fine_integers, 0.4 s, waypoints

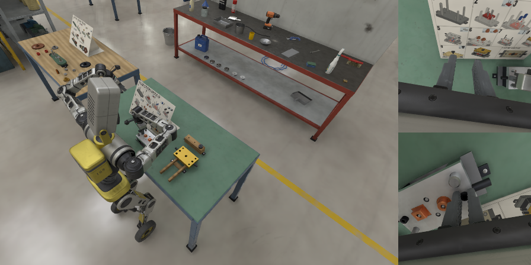R 326 124 942, 0 0 -100, 22 98 0, 11. L 389 358 1170, 49 -10 -87, -21 -98 0, 28. Base. Camera -158 -758 2108, 51 39 -77, 67 -74 7
32566,12403,94184,3408,31227,27,1149,38878,35816,117009,29693,-3109,7981,2755,0,0,0

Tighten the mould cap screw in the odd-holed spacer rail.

32591,12308,94184,16641,26636,28,5,38870,35809,117009,29694,-3107,7979,2755,2,-1,-2
